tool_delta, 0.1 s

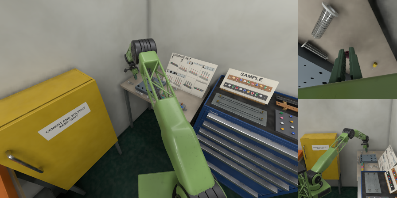R -135 719 1047, 13 99 4, -46 2 89, 10. Base. Head -5 44. Camera 741, 0 69 72, 100 0 0

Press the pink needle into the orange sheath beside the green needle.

R488470483510487478490 B500500500
